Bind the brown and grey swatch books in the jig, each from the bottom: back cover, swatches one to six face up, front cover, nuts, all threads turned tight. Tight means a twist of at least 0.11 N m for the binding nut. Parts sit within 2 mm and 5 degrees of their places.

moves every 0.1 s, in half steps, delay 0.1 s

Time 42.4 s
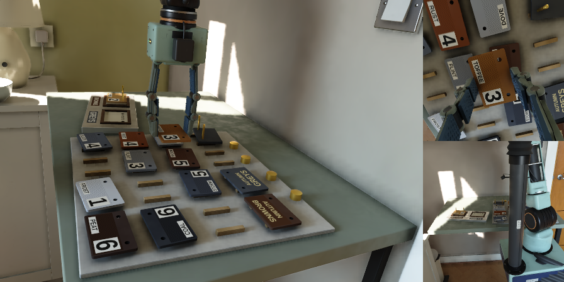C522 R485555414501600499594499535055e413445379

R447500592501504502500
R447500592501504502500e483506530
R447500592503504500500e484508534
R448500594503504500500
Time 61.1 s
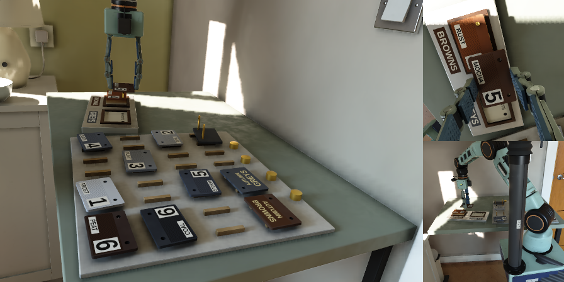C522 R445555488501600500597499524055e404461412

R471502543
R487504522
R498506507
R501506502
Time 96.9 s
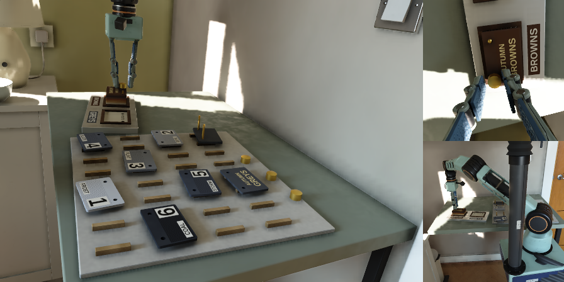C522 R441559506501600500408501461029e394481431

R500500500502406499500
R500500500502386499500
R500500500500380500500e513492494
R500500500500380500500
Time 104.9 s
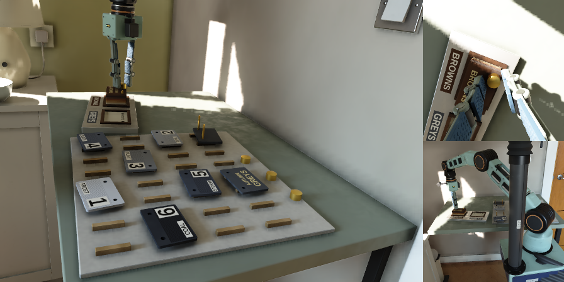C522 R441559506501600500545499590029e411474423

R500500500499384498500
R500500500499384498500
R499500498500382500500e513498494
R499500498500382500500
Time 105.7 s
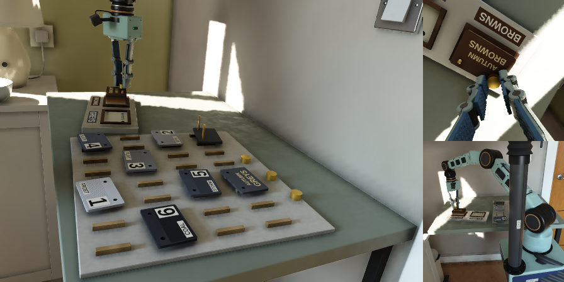C522 R441559506501600501413500549020e418474421

R498500501500508500500
R498502501500550500494
R500502500501594502500
R500502500501614502500
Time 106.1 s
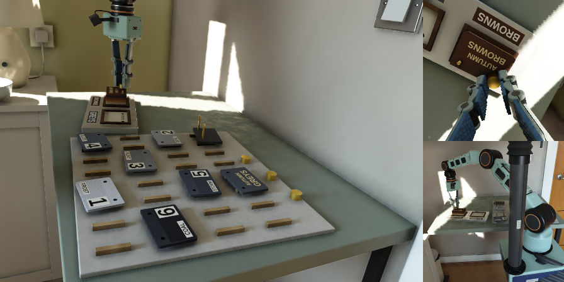C522 R441559506501600500427500568020e416474422

R501502502500620500500
R501502502500620500500
R502502499500618500500e475500508
R502502499500618500500
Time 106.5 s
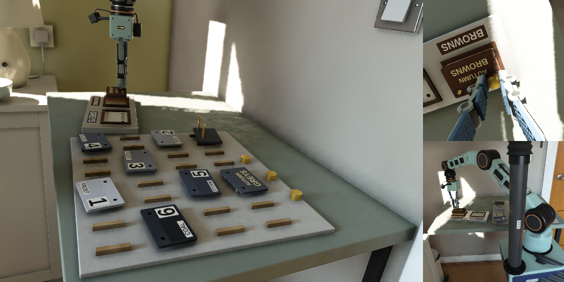C522 R440559506501600501508499600020e412474423

R500502500500620500500
R502502499500620500500
R502502499500618500500
R502502499501620502500
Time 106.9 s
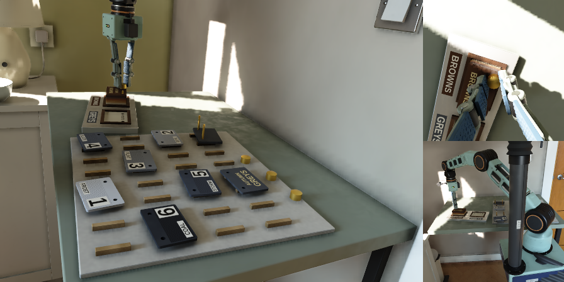C522 R441559506501600501583499556019e408475425

R500502497501618502500e477504509
R500502497498618501500
R500502497498620501500
R500502497498620501500
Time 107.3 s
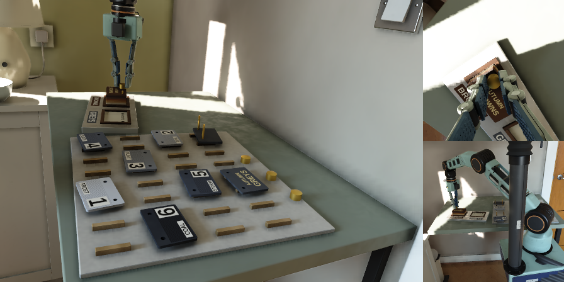C522 R441559506501600501595499469020e403476426

R500502497498618501500
R499502498498618501500
R499500498501620502500
R499500498501618502500e475506508
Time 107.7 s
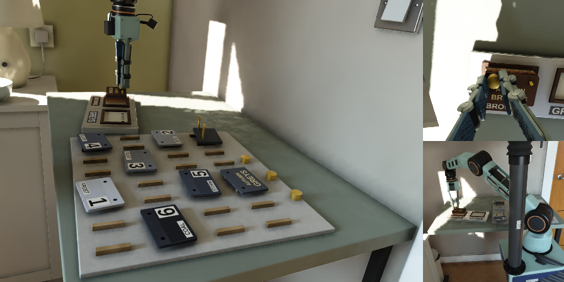C522 R441559506501600500546500411019e401477428

R499502498500620500500
R499502498498618501500
R500500500501618502500
R500500500500620500500
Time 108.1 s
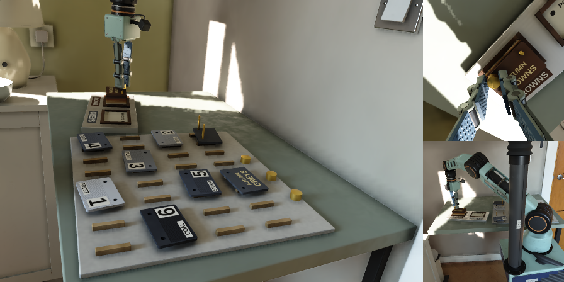C522 R441559506500600501449501414019e395479430

R498500501500608500510
R500500503500570500509
R501500502
hold
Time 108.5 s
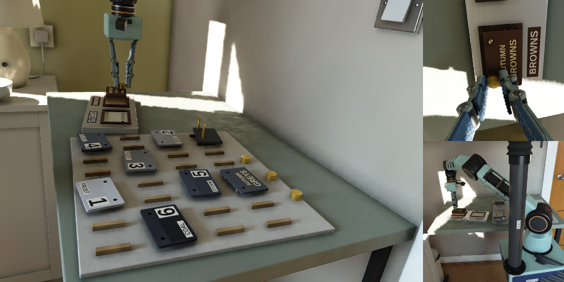C522 R440559506501600501408501460025e393480431

R502500499500492500500
R500500500500450500500
R500500500500404500500e509494495
R500498500500384500500
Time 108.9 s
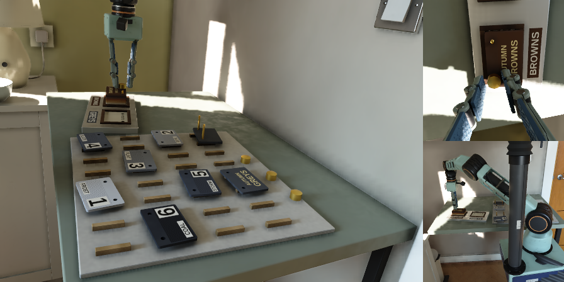C522 R441560506501600500414501448029e394480431

R499500498499382498500
R500500500502380499500
R500500500500380500500
R500498500500382500500
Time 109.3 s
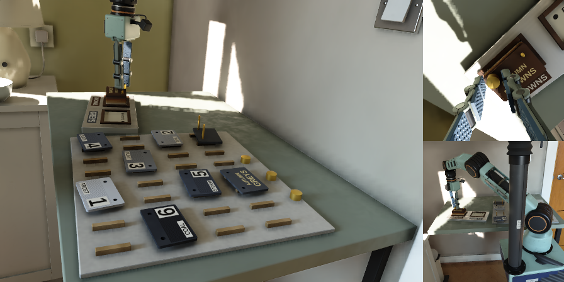C522 R441560506501600501487501401029e397478429

R498500501500382500500
R500500500502382499500e512494495
R500500500500380497500
R498500501499382498500
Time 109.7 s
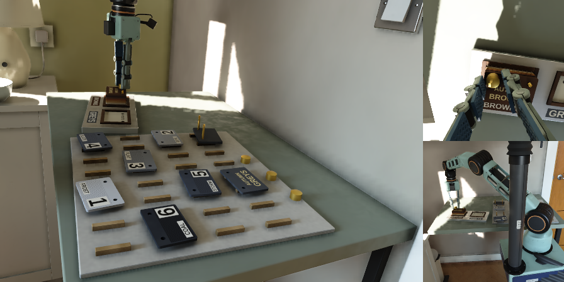C522 R441559506501600501569500428029e401476427

R501500502500382500500
R501500502500380500500
R499500498499382498500
R499500498499384498500
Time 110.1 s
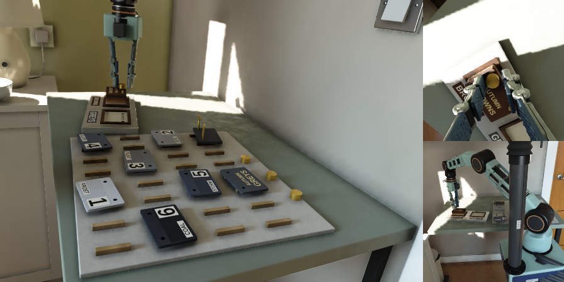C522 R441559506501600501598499521029e407475425

R500500500500382500500
R500500500500380500500
R500500500500382500500e513498497
R500500500500382500500
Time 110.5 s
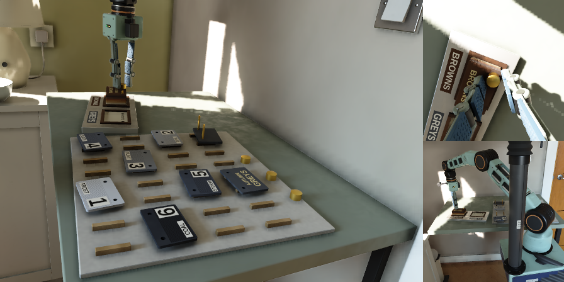C522 R441559506501600501555499583029e411474424

R500500500499382498500
R500502500499382498500
R497500500500382500500
R499500498500382500500
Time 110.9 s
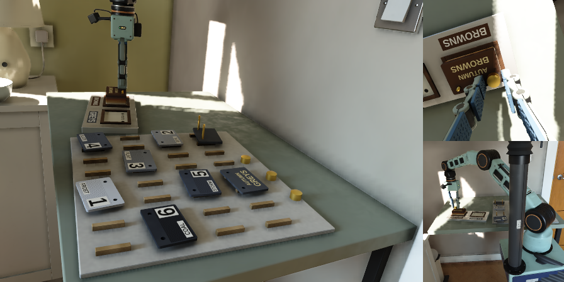C522 R441559506501600500468500595029e414474423

R500500500500390500486
R500502500500432500500
R500500500
hold
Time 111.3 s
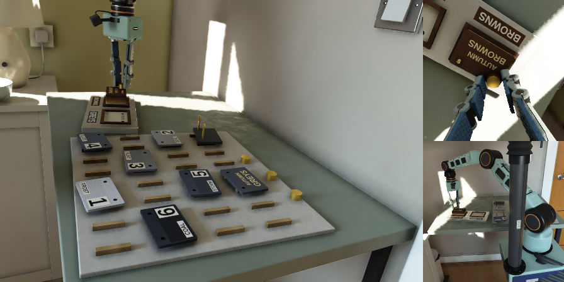C522 R441560506501600500412500548020e418475421

R500500500500500500500
hold
R500500500500500500493
R500498500500500500504
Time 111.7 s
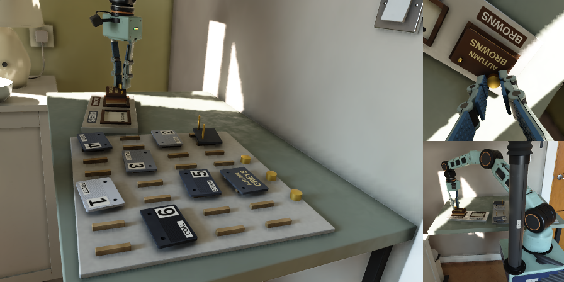C522 R441560506501600500412500547020e418475421

hold
hold
R500500500
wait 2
R500500500500550500500
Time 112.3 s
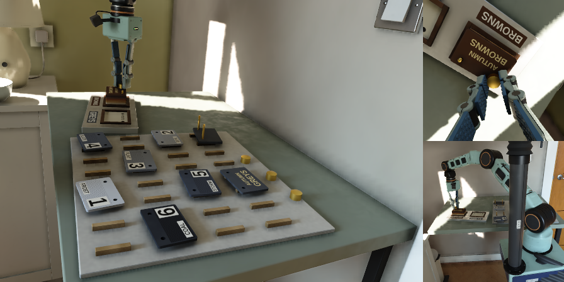C522 R441560506501600500412500547020e418475421

R500500500501600502500
R500500500501618502500e474496506
R500500500500618500500
R500500500500618500500
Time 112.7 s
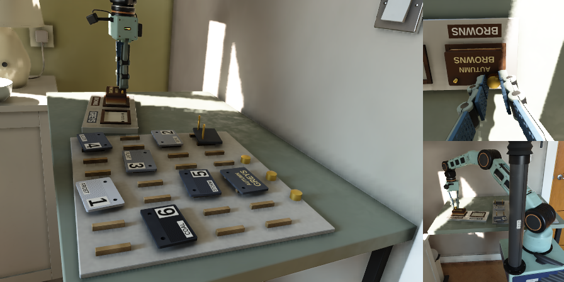C522 R441560506500600501464499593020e415474422

R500500500500618500500
R500500500500618500500
R500500500500620500500
R500500500501620502500
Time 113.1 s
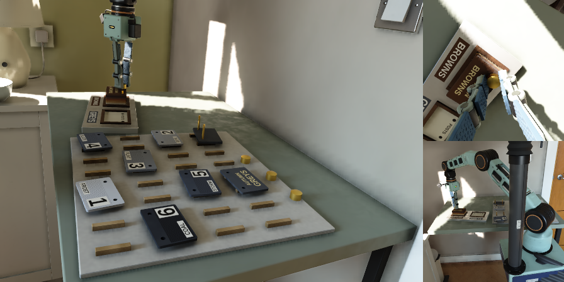C522 R441560506501600500551499586020e411474424

R502500499501618502500
R502500499500618500500e475504508
R500500500500620500500
R500500500500620500500
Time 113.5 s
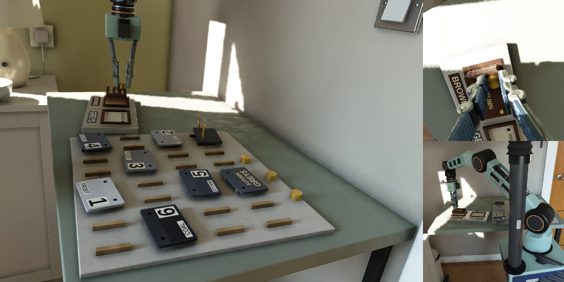C522 R441560506501600501600499503020e405475426

R502500499500620500500
R499500498500618503500
R499500498500618503500
R499500498500618500500e477508509
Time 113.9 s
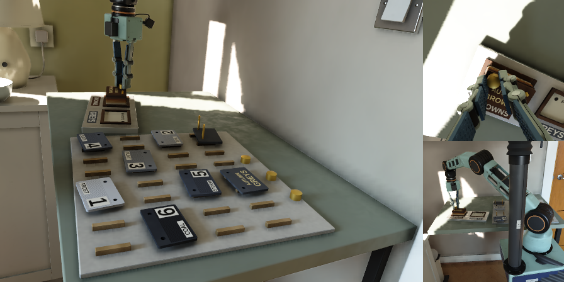C522 R441560506500600501573500432020e402476427

R500500500500620500500
R500500500500618500500
R502500499501620502500
R500500500501620502500
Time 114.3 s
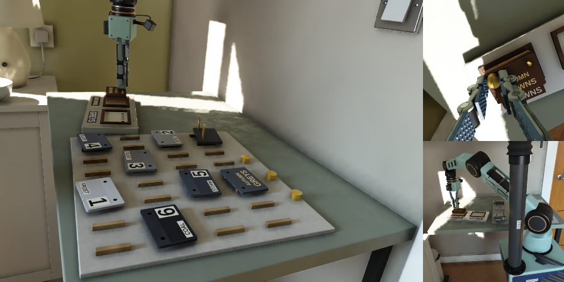C522 R441560506501600500491500400020e398478429

R500500500500618500500e478514511
R501500502498620501500
R500500500500610500510
R500500500500568500509
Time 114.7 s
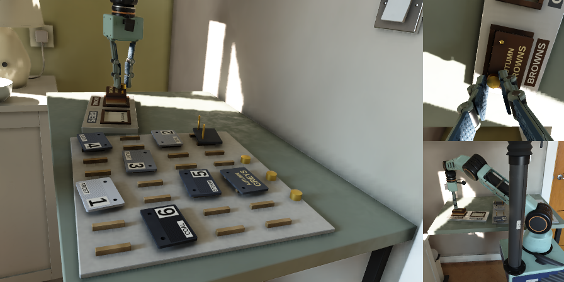C522 R441560506501600501412501452021e393481431

R500500500500524500500
hold
R500498500500492500500
R500498500500450500500
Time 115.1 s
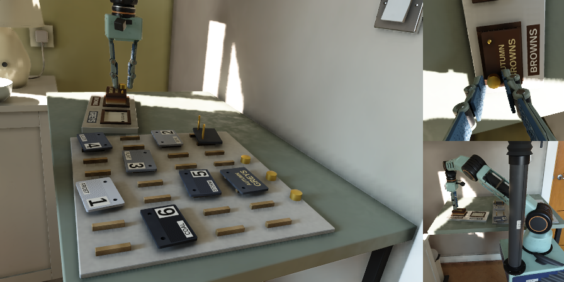C522 R441560506501600501408501461029e393481431

R500500500500404500500
R502500499500384500500e511490491
R500500500502380499500
R499500498500380497500
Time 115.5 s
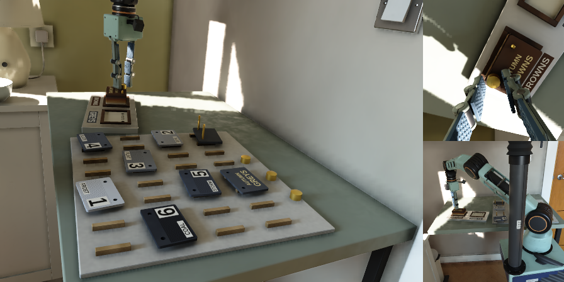C522 R441560506500600501454501411029e395479430

R500500500499382498500
R498500501500380500500
R500500500500380500500
R500498500499382498500
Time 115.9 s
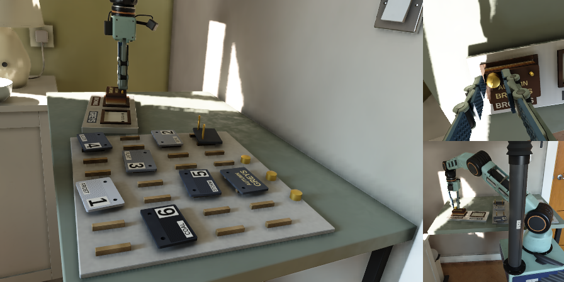C522 R441560506501600501541500409029e399477428

R498500501500382500500e515496496
R500500500500380500500
R502500499500382500500
R500500500500382500500
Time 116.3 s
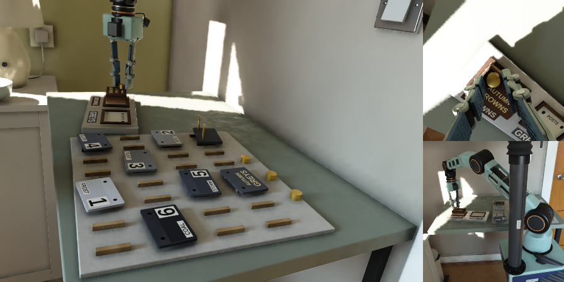C522 R441560506500600500599500487029e405475426

R498500501502382499500
R498500501500382497500
R500500500499384498500
R500500500500382500500
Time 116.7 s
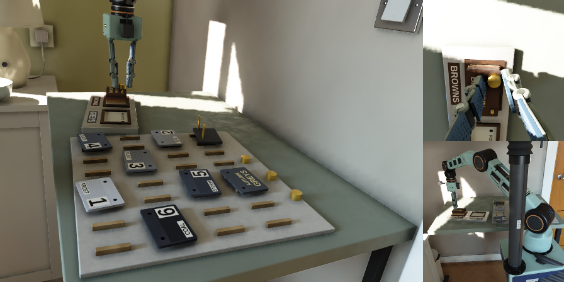C522 R441560506501600501579499561029e408474424

R502500499500382500500e515500496
R500500500499380498500
R498500501499380498500
R500500500500382500500
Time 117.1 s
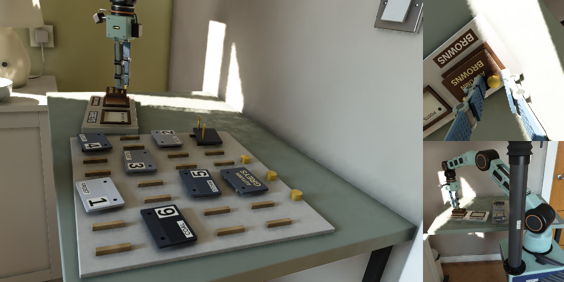C522 R441560506501600500490500599029e413475423

R502500499500384500500
R499500498500382500500
R499502498500388500485
R500500500500430500500
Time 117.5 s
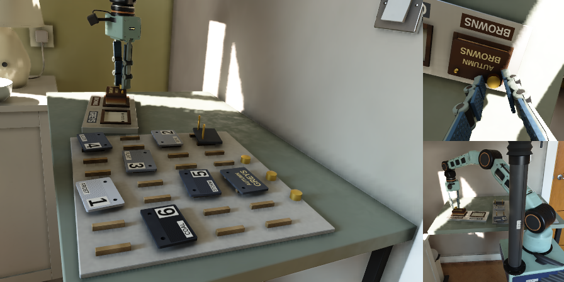C522 R441560506500600501418500557027e418475421

R500500500500476500500
hold
hold
R500500500500500500493
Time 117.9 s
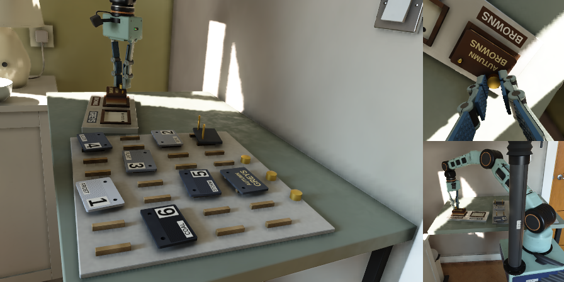C522 R441560506500600501412500547020e418475421

R500500500500500500504
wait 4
R500500500500546500490
R500500500500592500500
R500500500500610500500e472496508
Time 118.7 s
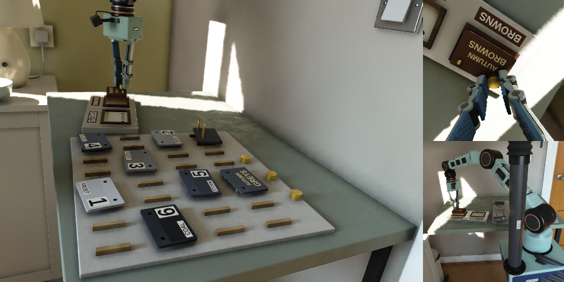C522 R441560506500600501419500559020e418475421

R500500500500610500500
R498500501500610500500
R498500501500608500500
R501500502500610500500
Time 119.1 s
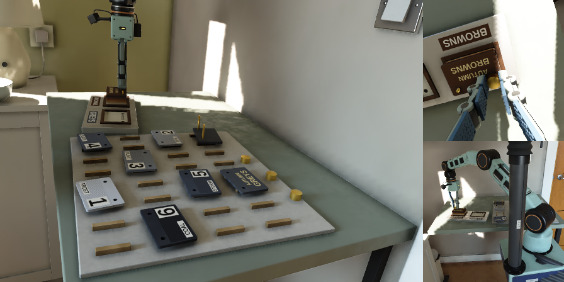C522 R441560506501600500499500600019e412474423

R501500502501610502500
R501500502501610502500
R501500502500610500500
R501500502500610500500
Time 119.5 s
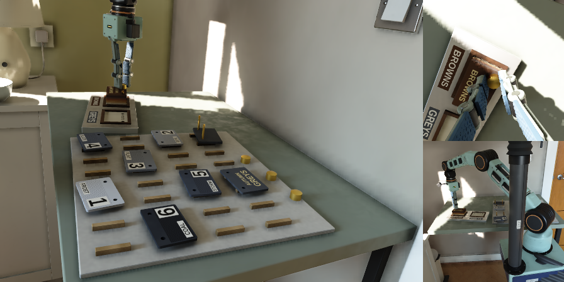C522 R441560506500600501565499576019e410475424

R500500500500610500500e475504508
R502500499500610500500
R502500499500610500500
R502500499500608500500
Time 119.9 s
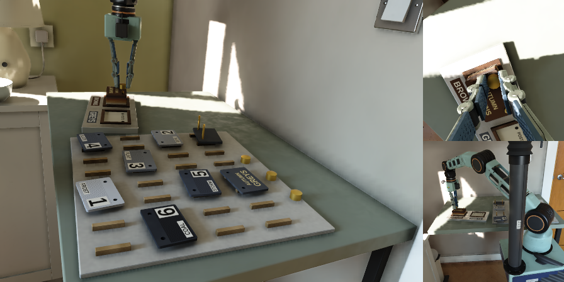C522 R441560507501600500600499502019e405476426

R502500499500608500500
R502500499500608500500
R502500499501610502500
R500500497501610502500e478506508
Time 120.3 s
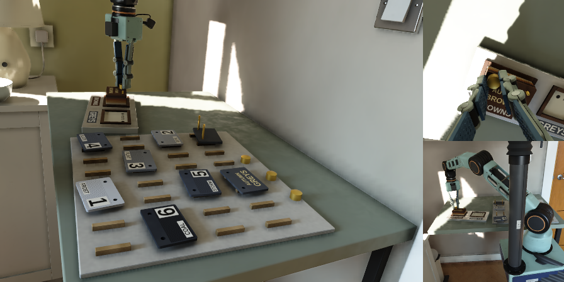C522 R441560506501600500570500428019e402477427

R500500497500610500500
R499500498498612501500
R500500497498610501500
R500500497500598500500
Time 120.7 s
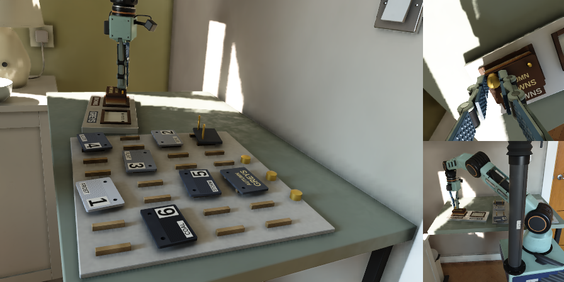C522 R441560506500600501494501400019e398478429

R500500497500590500500
R500500497500586500500
R499500498498584501500
R497500500498584501500
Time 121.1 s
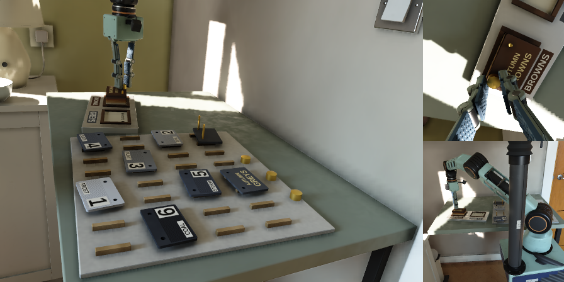C522 R441560506501600501426501433020e394480430

R499500498500578500500e482510510
R500500500500550500500
hold
R500500500
